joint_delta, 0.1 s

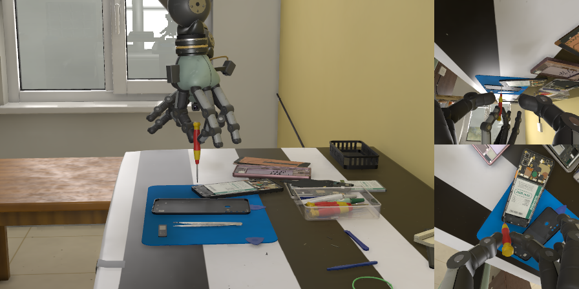R joints 91 -12 -115 103 -69 -6 -107, 337 91 807, 6 -5 -100, 65 -76 8, 6, tips 0 -13 144, 23 78 145, 0 10 146, -23 78 145. L joints 76 80 -120 112 -29 24 -63, 348 263 786, 0 -71 -70, 100 0 0, 29, tips 0 25 129, 23 -102 129, 0 -22 131, -23 -103 129. Torso joints 728. Base. Camera 307 -1061 1051, 6 97 -22, 100 -6 0

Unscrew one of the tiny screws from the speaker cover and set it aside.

R485502523482467513767494t500518490i500500499m500471484r500500500 L505505502505494500501501t500501500i500500500m500500500r500501501 T496
